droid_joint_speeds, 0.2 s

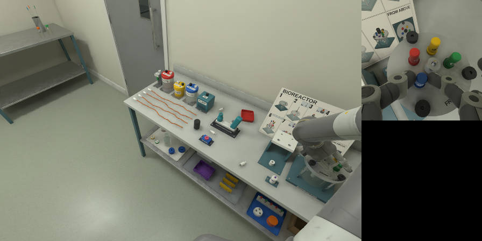R joints 35 36 22 111 101 -46 36, 629 -309 192, 30 -60 -75, -85 -53 8, 16, tips 0 -21 175, 30 95 176, 0 18 177, -30 95 176. Torso joints 788. Base. Camera 18 179 879, 67 20 -72, 28 -96 0

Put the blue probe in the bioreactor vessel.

[0.15, -0.19, 0.17, 0.04, 0.20, -0.02, -0.26, 0.87, 0.000, -0.010, 0.001, 0.000, 0.000, 0.000, 0.000, 0.011, 0.002, 0.000, 0.000, 0.000, 0.000, 0.000, 0.000, 0.00]
